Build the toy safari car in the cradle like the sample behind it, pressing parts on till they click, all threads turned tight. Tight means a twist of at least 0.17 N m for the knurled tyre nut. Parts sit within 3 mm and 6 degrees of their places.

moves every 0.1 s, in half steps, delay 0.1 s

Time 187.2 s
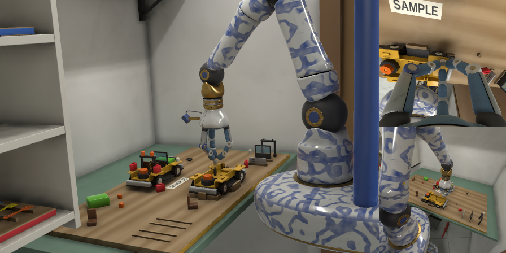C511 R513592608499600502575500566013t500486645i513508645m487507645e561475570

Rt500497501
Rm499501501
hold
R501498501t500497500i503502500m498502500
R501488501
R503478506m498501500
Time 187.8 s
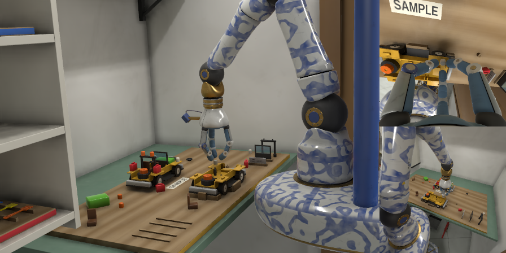C511 R513592608499600502575500566020t500482646i515509646m484509647e561475570

R514474526
R523478551
R534492575
R541506589500498500500e502512545
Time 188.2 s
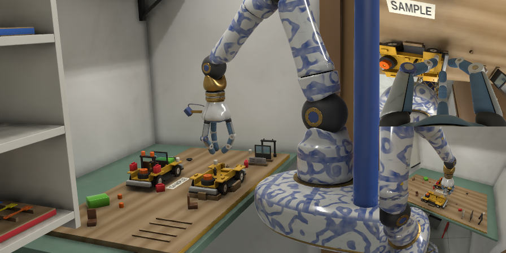C511 R516588613499600502575500566025t500480646i517510646m483510646e563474570

R545512596
R547512597500498500500
R546512594
R545512596500498500500
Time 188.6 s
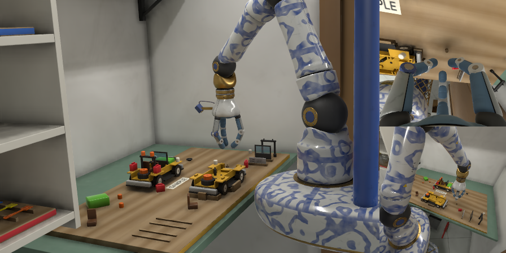C511 R525589633499600501575500567025t500480646i517511646m483510646e563477580

R545512596
R545512596
R546512594
R545514596501498499500
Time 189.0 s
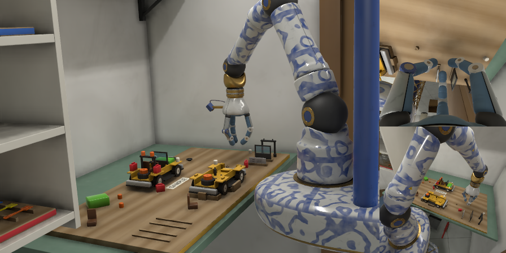C511 R534592653499600500574501567025t500480646i517511646m483510646e563483592

R544514594
R544514592
R539520579
R530528562501498501500
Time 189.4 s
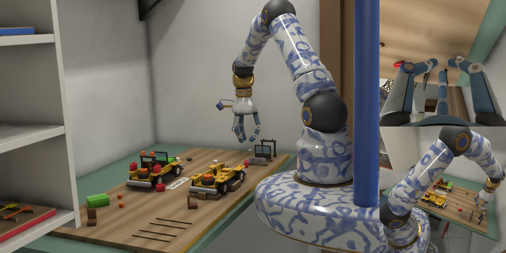C511 R543595673500600500574501568025t500480646i517511646m483510646e564492606

R516530536e511530532
R506526514e508518518
R501514501
R499504499
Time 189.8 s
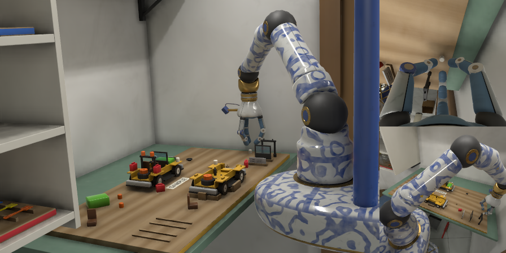C511 R548601682499600500573501568025t500480646i517511646m483510647e566499613

hold
hold
hold
R499506499
R499514499
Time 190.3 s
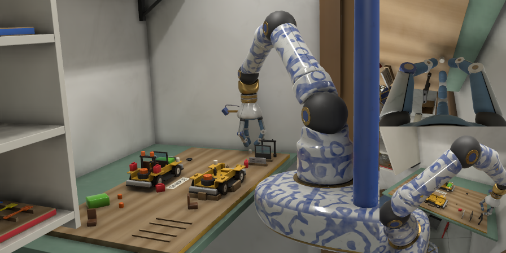C511 R547601682499600500573501568025t500480646i517511646m483510646e566500613

R499522499
R499526499
R499524499
R499518499
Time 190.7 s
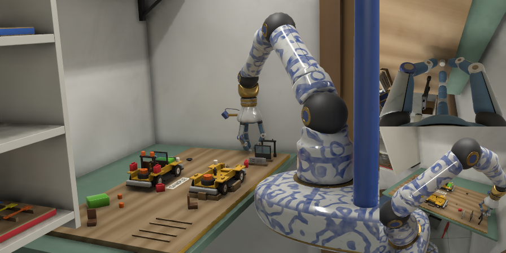C511 R547605682499600500573501568025t500480646i517511646m483510647e565501614

hold
R500502500
hold
hold
Rt500502500i499499500m502499500
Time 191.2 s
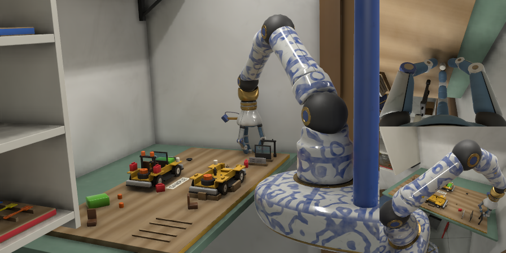C511 R547608682499600500573501568025t500480646i517511646m483510647e565502615

Rt500504500i497498500m504498500
hold
Rt500504500i497498500m504498500
Rt500504500i497498500m504498500
Rt500504500i497498500m504498500
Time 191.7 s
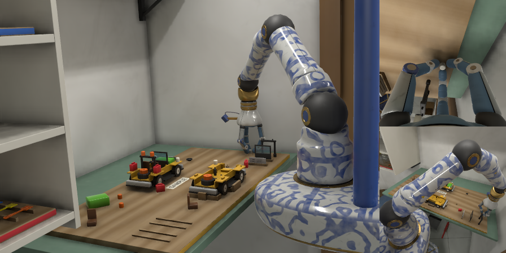C511 R547608682499600500573501568016t500484646i514509646m487508647e565502615

Rt500504500i497498500m504497500
Rt500504501i497498501m505497500
Rt500499500i499499500m501500499
Rt500503498i496498498m505497497
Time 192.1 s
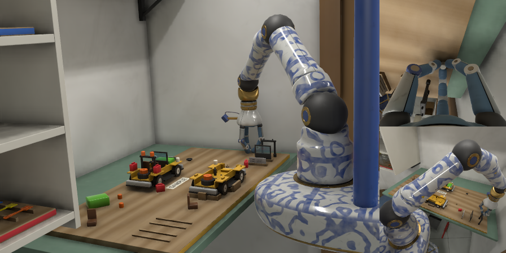C511 R547608682499600500573501568010t500488647i512507647m490506648e565502615

Rt500506496i492496495m508495494
Rt500509495i490494493m511493493
R500498500t500508496i490495494
R500486500i491495495m510494495
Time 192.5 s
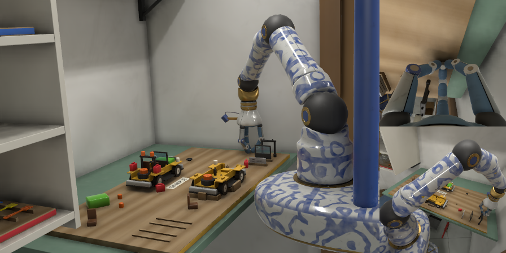C511 R547608682499600500573501568008t500488646i511506646m491505646e565502615

R501470499
R500444494
R498424485501502499500
R492430452
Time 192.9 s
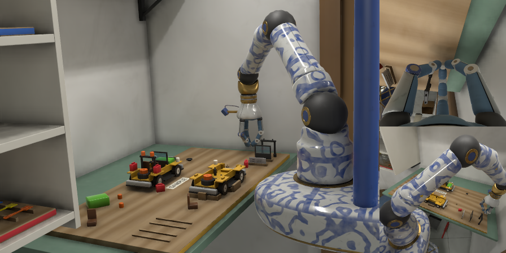C511 R547599681499600501573500568008t500488646i511506646m491505646e566499612

R485450419
R482474399
R480492392497502500500
R480502389
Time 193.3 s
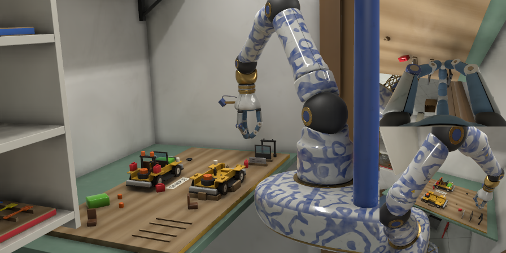C511 R544591664499600502574499568008t500488646i511506646m491505646e566487599

R478502388
R478502388
R478502388
R478502388497502500500
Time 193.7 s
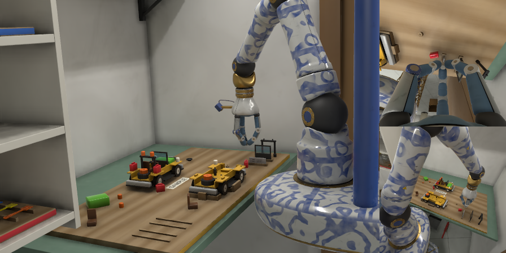C511 R540591641499600501574500567008t500488646i511506646m491505646e567478584

R478502388
R480502389
R480502389
R479502396500502500500
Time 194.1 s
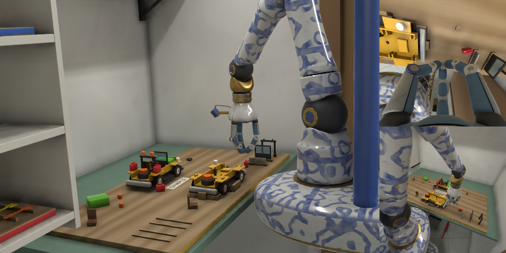C511 R536591617499600501575500567008t500488646i511506646m491505646e569473570

R481502409
R486502433
R493500458497500500500
R496500480
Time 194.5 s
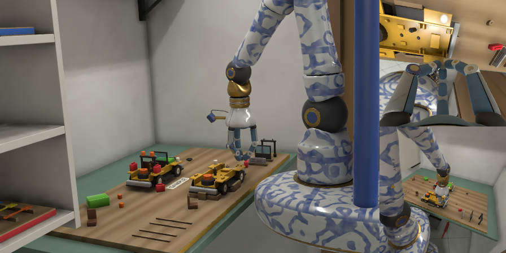C511 R533592600499600502575499566008t500488646i511506646m491505646e573471560

hold
hold
hold
hold
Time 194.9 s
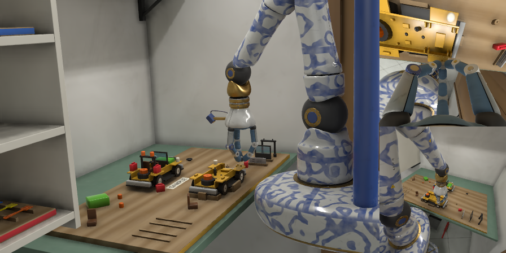C511 R532592598499600501575500566008t500488646i511506646m491505646e574471559

R499506499
R497514497
R497518497
R499516499499498501500
hold
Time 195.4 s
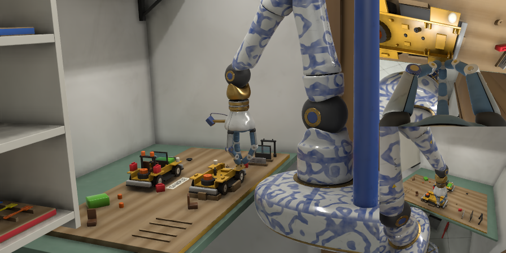C511 R532594598499600500575500566008t500488646i511506646m491505646e572471561

R500504500500500500500
hold
R500500500
hold
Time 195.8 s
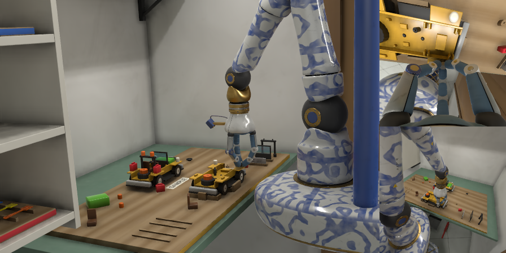C511 R532596598499600500575501566008t500488646i511506646m491505646e571471562

hold
Rt500510495i488492493m514492492
Rt500519488i477486483m524486481
R500504500t500528481i467481471m533481469
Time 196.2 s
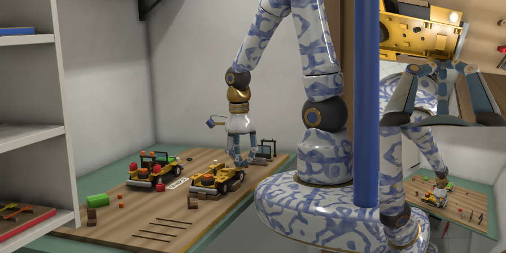C511 R532596598499600500575501566007t500488646i511506646m491505646e571471562

R500510500i467481470m533481468
R500514500t500527481m532481469
R500520500m532481470
R500524500i467482471
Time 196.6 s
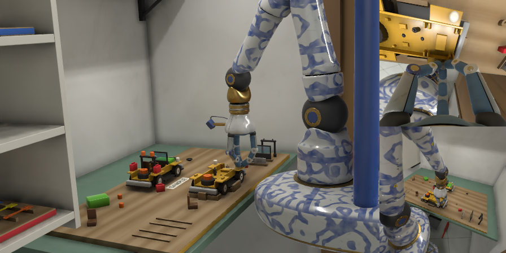C511 R532596598499600500575501566005t500490645i511505645m492504645e571471562

R500526500
R500528500
hold
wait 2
R500518500
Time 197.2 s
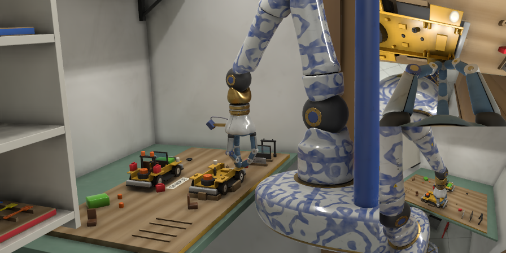C511 R532597598498600500575501566005t500490644i511506644m492505644e570471563

R500508500
R500500500
R500492500
R500492500
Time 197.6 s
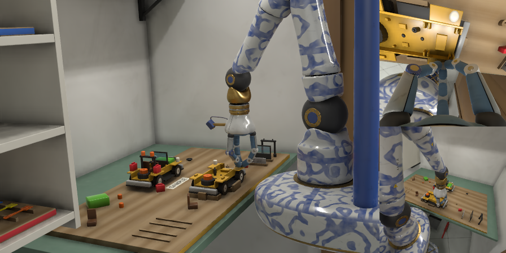C511 R532596598499600500575501566005t500490644i511506645m492505645e571472562

hold
hold
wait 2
R500502500t500514492i481489488m519489487
R500506500t500501500i499500500m501500500
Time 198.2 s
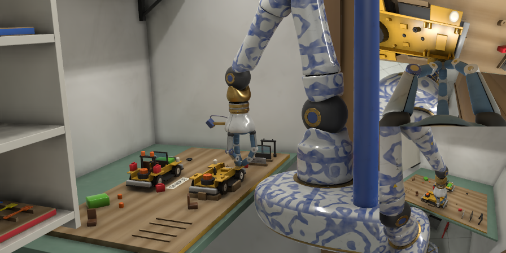C511 R532596598499600500575501566005t500490644i511506645m492505645e571471562

Rt500499500i501500500m499500500
Rt500499499i501501499m499500499
Rt500498499i501501499m499500499
Rt500498499i501501499m498501499
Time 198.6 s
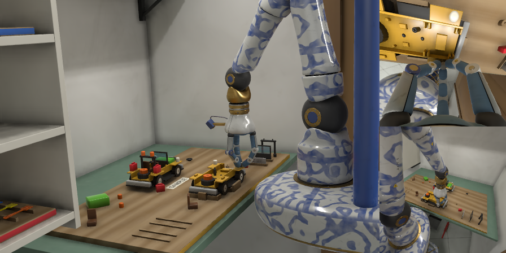C511 R532596598499600500575501566010t500487645i513507645m490506645e571471562

Rt500490501i508505501m490506501
Rt500490501i509506501m488506501
Rt500491501i507505501m491505501
Rt500496501i503502501
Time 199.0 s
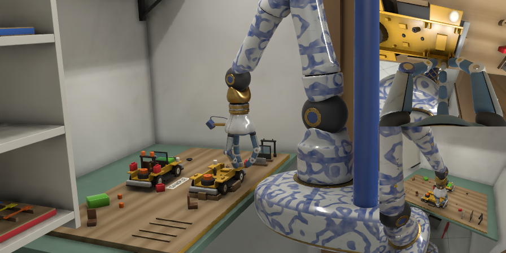C511 R532596598499600500575501566028t500478645i520511645m481511646e571471562

hold
Ri501501502
hold
Ri502501501
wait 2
R500490500i503502501
R503478503
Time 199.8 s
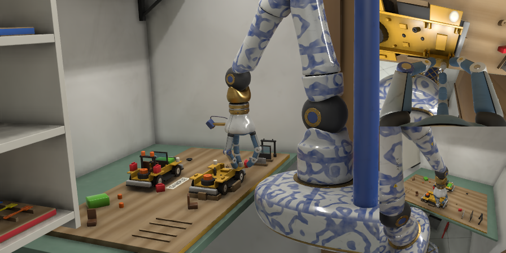C511 R532596598499600500575501566033t500476646i521512646m479512646e571471562

R508462515500496500500i501500500
R514456532500492500500i499499499
R522480558500486500500
R532508581499480499500
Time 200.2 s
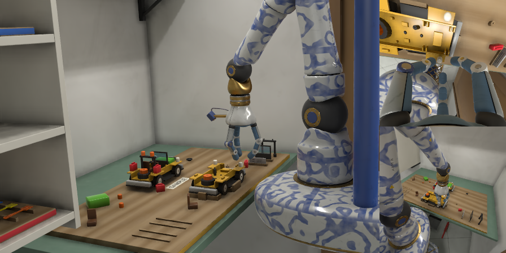C511 R533589601499600500573501568034t500476646i523513647m479512646e575471559

R537526593499478499500
R538528595500476500500e482514570
R538528595503476500500
R539528593503476500500
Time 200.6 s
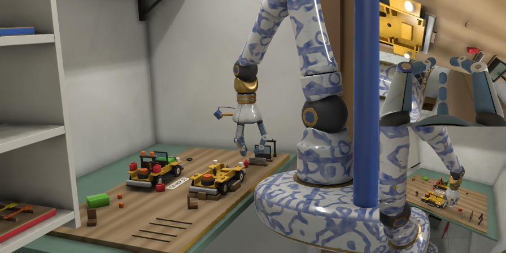C511 R540593619499600499562501579034t500476646i522512646m479512646e571473570

R536526585503478500500
R532522575503482500500
R522516556501486499500
R514510535501490499500
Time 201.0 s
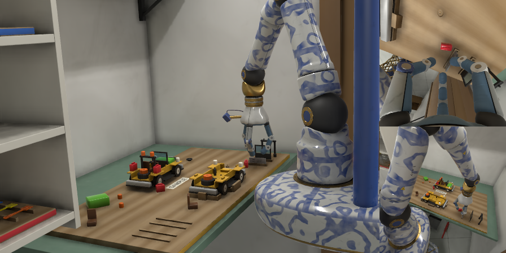C511 R547598637499600499549501587034t500476646i522512646m479512646e569478584

R505504515
hold
R500500500
hold
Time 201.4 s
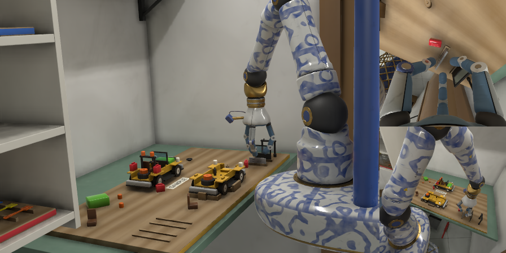C511 R549599642500600500545500589034t500476646i522512646m479512646e569479588

hold
hold
R500510497501500501500t500504500i496498500m503498500
R500522497503500503500
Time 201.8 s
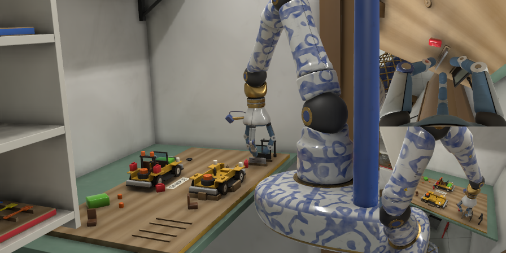C511 R549600642500600500545500589033t500476646i522512646m479512646e569479588

R500526497t500504500
R500524497t500501500i499500500m500499500
R500514500t500511495i486492493m514492493
Rt500501500i499499500m501499500
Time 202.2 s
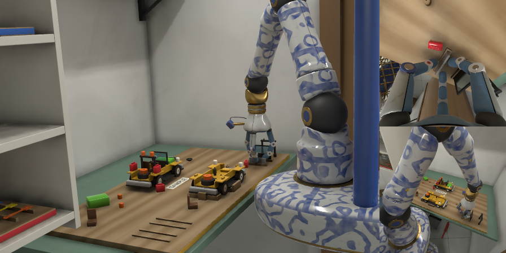C511 R549605641499600501545500589026t500480646i518511646m482510646e568481590

R500500500t500508497i490494496m510495496
Rt500516491i480489487m519489487
Rt500498502i502501503m498502503
Rt500493504i509504505m495502505
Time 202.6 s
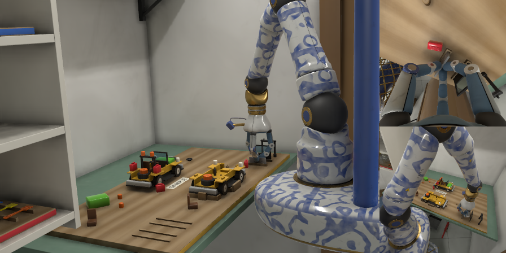C511 R549605642499600501545500589001t500489643i506504641m494504641e568481590

Rt500494503i507503504m493503504
Rt500504499i496497499m503498499
Rt500510496i488493494m510494494
Rt500504500i498499501m502499501
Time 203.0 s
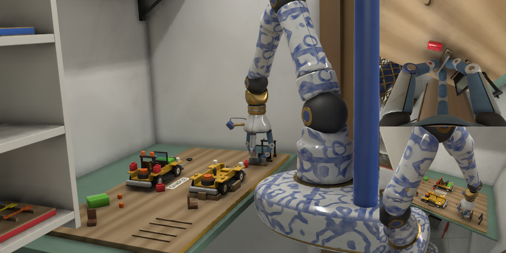C511 R549605642499600501545500589010t500486645i511506645m489506645e568481590

Rt500496502i504503503m499500503
Rm499500503
Rm502498501
Rt500499500m504498500
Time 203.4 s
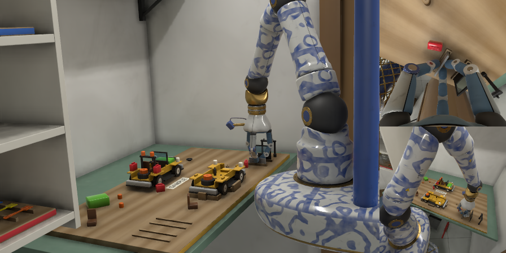C511 R549605642499600501545500589011t500484647i511507647m491505647e568481590

Ri501500500m504497500
Rt500501500i499499500m503498500
Rt500505498i493496497m505497497
Rt500509496i488493493m509495493
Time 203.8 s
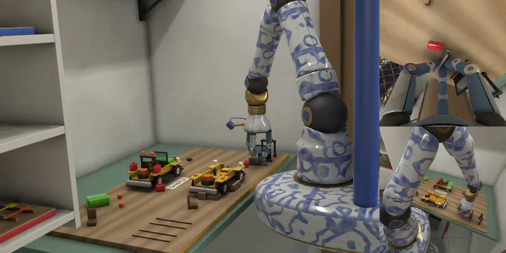C511 R549605642499600501545500589008t500484647i512507647m495503647e568481590

R500498500t500512495i486492492m512493491
R500488500t500510496
R500476500
R500464500
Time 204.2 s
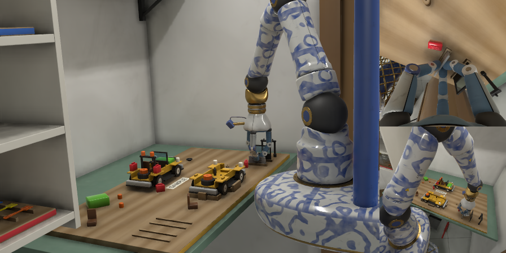C511 R549603642499600501545500589001t500488645i507504645m496503645e568481590

R498456496
R486454479500502500500
R471462460
R453476438
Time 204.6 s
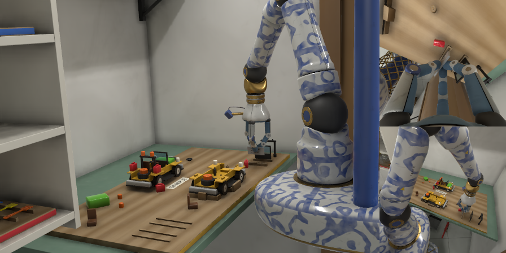C511 R548595639499600502546499589001t500488646i507504645m496503645e570477583

R441488422499502499500
R435494414
R435496414497502500500
R439496419497502500500
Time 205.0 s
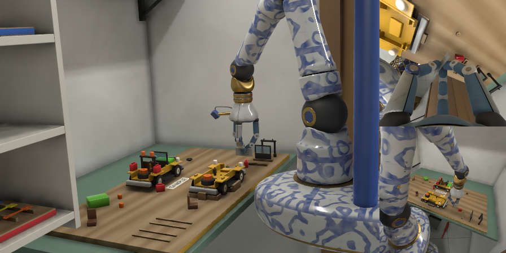C511 R535592622499600502546499589001t500488646i507504645m496503645e569474573

R445496427497502500500
R461496445
R476498467499502501500
R489498485
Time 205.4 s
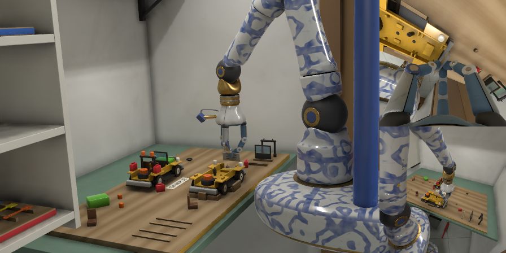C511 R526591609500600501547500588001t500488646i507504645m496503645e568473567

hold
hold
hold
hold
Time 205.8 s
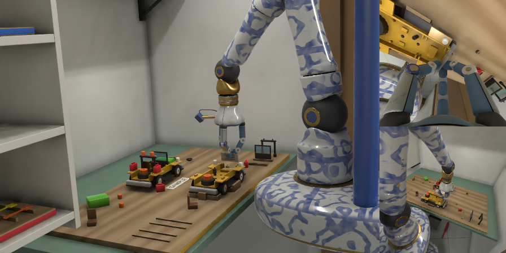C511 R525591607499600500548500588001t500488646i507504645m496503645e568472566

R499502501494498497500
R497502503488494495500
R496502504486492495500
R496502502486494495500
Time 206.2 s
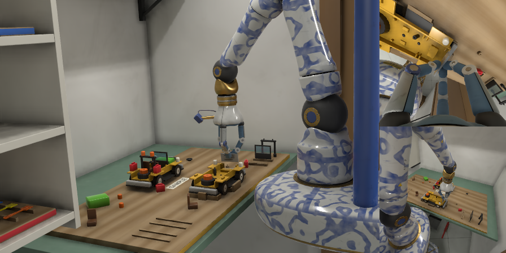C511 R524591608501600495546504589001t500488646i507504645m496503645e567473569

R497506500490496496500
R497510503
R499510501
R499510501
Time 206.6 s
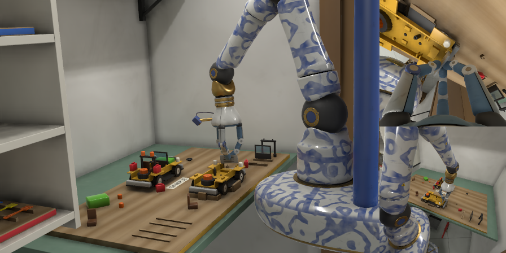C511 R524593608504599489543508590001t500488646i507504645m496503645e564475573

R500510500502500504500
R503508500505500510500
R504506498506500511500
R506506497506500511500
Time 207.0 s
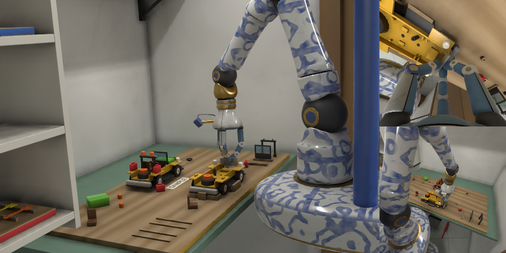C511 R524595608500600491543508590001t500488646i507504645m496503645e564475573

R503510497505500507500
R501510499503500506500
R500508500
hold
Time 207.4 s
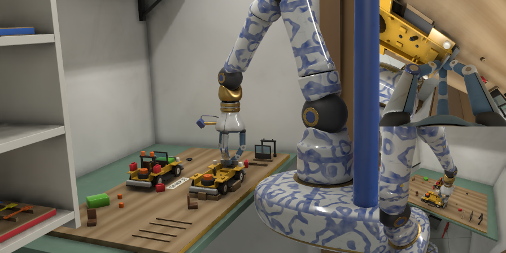C511 R524597608495600494543508590001t500488646i507504645m496503645e566474572

hold
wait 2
Rt500504498i495497497m506496497
Rt500499500i499500500m501500500
Ri501500500m499500500
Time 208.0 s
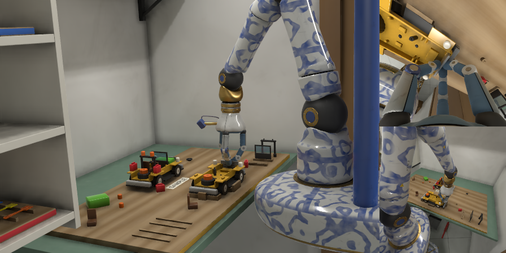C511 R525597608494600494543508590002t500487646i508505645m496503646e566474572

Rt500499500i501501500m499501500
Rt500498499i502501499m498501499
Rt500497499i502501499m498501499
Rt500495500i505503500m490505500
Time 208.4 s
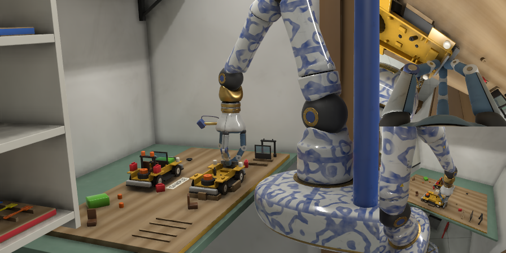C511 R524597608494600494543508590007t500485646i510506645m494504645e566474572

Rt500496501i505503501m490505501
Rt500498501i505503501
Rt500500501i503502501m496502501
Ri502501501
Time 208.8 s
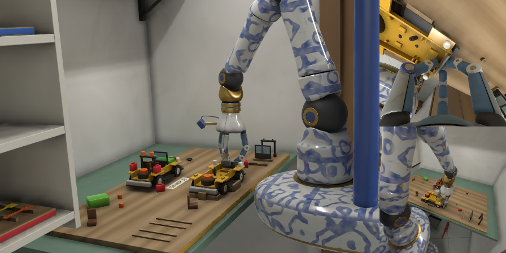C511 R524597608494600494543508590020t500481646i515509646m485509646e566474572

hold
hold
hold
hold
R500486500t500498500i502501500m497501500
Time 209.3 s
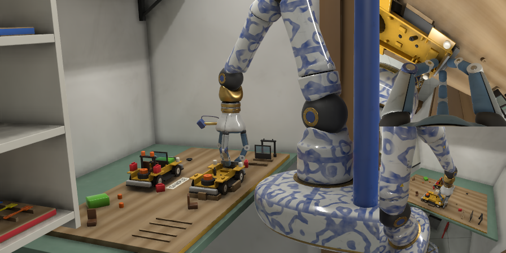C511 R524597608494600494543508590021t500481647i516509646m484509646e566474572

R497472497t500492500i507504500m493504500
R484456491500496500500t500487500i512507500m488507500
R465450482501490499500t500483500i515509500m485509500
R439464469501482499500t500482500i516509500m484509500
